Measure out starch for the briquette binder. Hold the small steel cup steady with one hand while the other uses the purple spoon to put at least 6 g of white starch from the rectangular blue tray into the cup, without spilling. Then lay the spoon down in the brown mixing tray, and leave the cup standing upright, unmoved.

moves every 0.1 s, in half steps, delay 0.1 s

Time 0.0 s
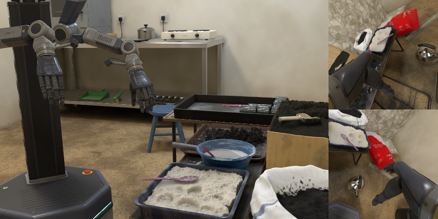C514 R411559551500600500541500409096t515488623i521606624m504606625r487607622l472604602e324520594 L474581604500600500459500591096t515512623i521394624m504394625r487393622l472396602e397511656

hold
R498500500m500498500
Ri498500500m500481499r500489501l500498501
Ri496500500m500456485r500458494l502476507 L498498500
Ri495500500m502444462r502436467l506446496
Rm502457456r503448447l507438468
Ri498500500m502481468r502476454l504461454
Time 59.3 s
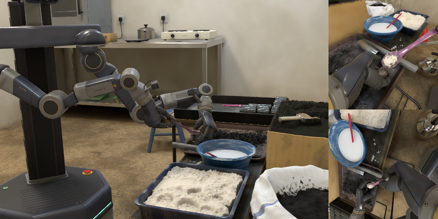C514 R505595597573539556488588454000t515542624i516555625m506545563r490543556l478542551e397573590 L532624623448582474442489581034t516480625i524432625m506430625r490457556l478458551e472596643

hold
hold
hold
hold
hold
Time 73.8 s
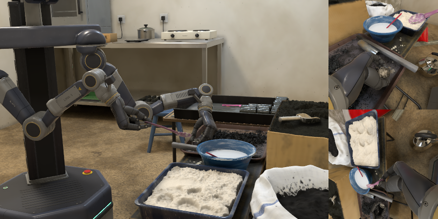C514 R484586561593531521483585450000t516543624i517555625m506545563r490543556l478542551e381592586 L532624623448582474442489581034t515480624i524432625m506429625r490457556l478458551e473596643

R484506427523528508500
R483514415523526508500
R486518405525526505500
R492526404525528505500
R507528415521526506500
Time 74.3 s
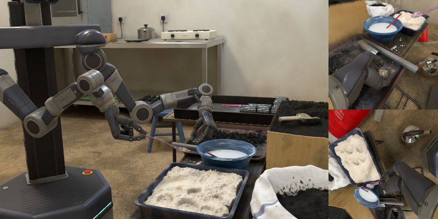C514 R480590537594534504468592478000t516543624i517555625m506545563r490543556l478542551e385587580 L532624623448582474442489581034t515480624i524432626m507429625r490457556l478458551e473596643

R522528429519522508500
R528524447514518515500
R526516463508514517500
R516506482505508511500
R503500494
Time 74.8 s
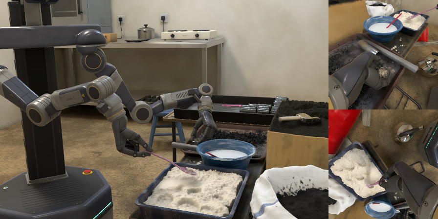C514 R486597521589544494456590498000t516543624i517555625m506545563r490543556l478542551e393573570 L532624623448582474442489581034t515480624i524432626m507429625r490457556l478458551e473596643

hold
hold
hold
hold
Lt499491499
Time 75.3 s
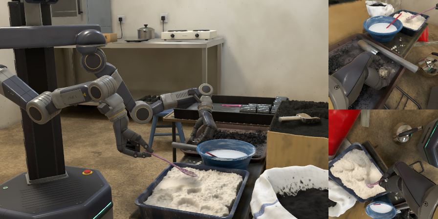C514 R486597521589545493455589498000t516543624i517555625m506545563r490543556l478542551e393571569 L532624623448582474442489581034t515480624i524432626m507429625r490457556l478458551e473596643

hold
hold
hold
hold
hold
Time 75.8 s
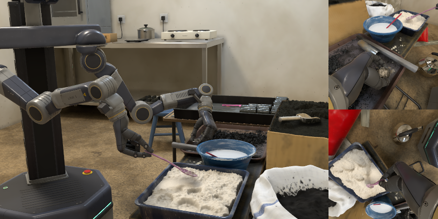C514 R486597521589545493455589498000t516543624i517555625m506545563r490543556l478542551e393571569 L532624623448582474442489581034t515480625i523432626m507429625r490457556l478458551e473596643

hold
hold
hold
hold
hold
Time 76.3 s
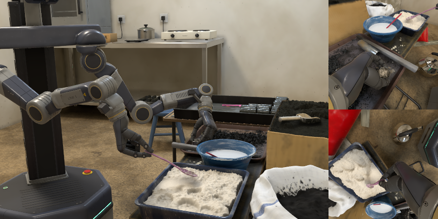C514 R486597521589545493455589498000t516543624i517555625m506545563r490543556l478542551e393571569 L532624623448582474442489581034t514480625i523432626m507429625r490457556l478458551e473596643

hold
hold
R508520503500498500500
R519540504500496500500
R525542503
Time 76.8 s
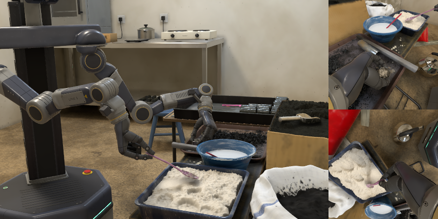C514 R488602521589545495455589498000t516543624i517555625m506545563r490543556l478542551e394570568 L532624623448582474442489581034t514480625i523432626m507429625r490457556l478458551e473596643

R524534501500498498500
R518530502499500494500
R512524503501500492500
R510520503501500490500
R506516501501500488500
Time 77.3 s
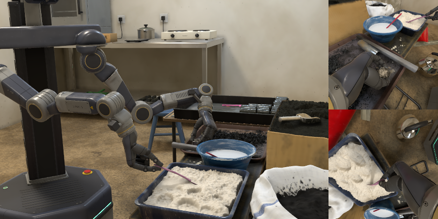C514 R493609521591541496459591498000t516543624i517555625m506545563r490543556l478542551e394569567 L532624623448582474442489581034t514480625i523432626m507429625r490457556l478458551e473596643

R504516502501500488500
R506514501501500488500 Lt501490498i500503499
R508512501501500488500
R508510501500500486500t505527487
R504510502500500486500
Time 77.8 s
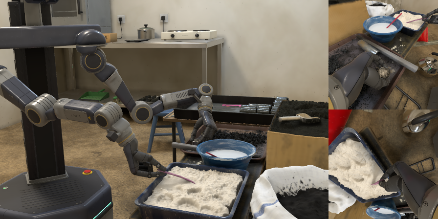C514 R496613521595529496470596498000t516543624i517555625m506545563r490543556l478542551e392574569 L532624623448582474442489581034t515480624i524432625m507429625r490457556l478458551e473596643

R500510502500500486500
R498508502500500486500
R496512502500500486500
R496512502502500486500
R496508500502498484500
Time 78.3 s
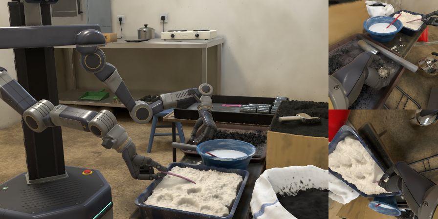C514 R496613521598518495482598498000t516541625i517553625m506545563r490543556l478542551e389579571 L531624623448582474442490581034t515480624i524432625m507429625r490457556l478458551e473596643

R494496501502498482500t504530486i504478489
R488480501502500482500
R472458503500498486500
R454440507
R432442520500494498500
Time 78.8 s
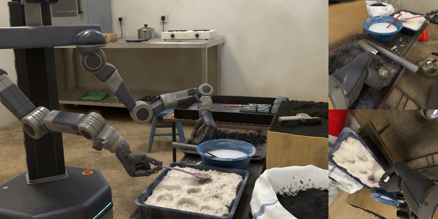C514 R492607522600505496495600499000t516542625i517554625m506545563r490543556l478542551e385586575 L532624623448582474442489581034t515480624i524432625m507429625r490457556l478458551e473596643

R422450537500490502500i504476487e460542520
R438458561498486504500
R467464586499482506500
R495472599499480506500
R513476603499478506500
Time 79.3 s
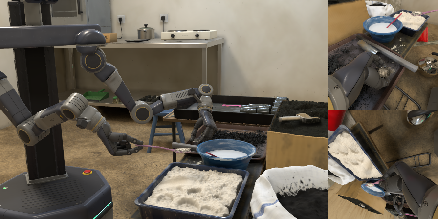C514 R478595538599509508492600498000t515542624i517555625m506545563r490543556l478542551e377595582 L532624623448582474442489581034t515480624i524432625m507429625r490457556l478458551e473596643

R521480602497476508500
R525482598495472509500
R523486584491470507500
R522486570485468506500
R523490564481468506500
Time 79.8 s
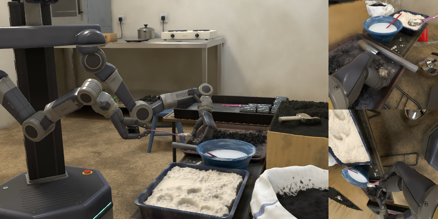C514 R485591566592518534486598487000t515542624i517555625m506545563r490543556l478542551e382591586 L532624623448582474442489581034t515480624i524432625m507429625r490457556l478458551e473596643

R527492561480468504500
R535494567480470504500
R542498574481474506500
R549504577481478506500
R554510575481480506500
